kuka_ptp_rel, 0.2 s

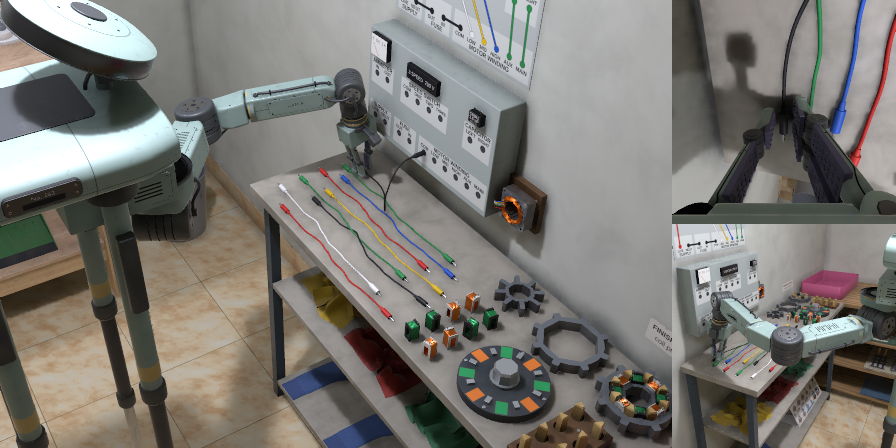R joints -60 87 81 87 -80 -89 -120, 819 173 29, 20 2 -98, -98 -7 -21, 19. Torso joints 609. Base. Camera -186 -1264 1223, 42 66 -62, 85 -53 1

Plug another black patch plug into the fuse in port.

PTP_REL {A1 0.24, A2 -0.61, A3 0.38, A4 -0.29, A5 0.61, A6 0.44, A7 0.07}
GRIP(18.7)
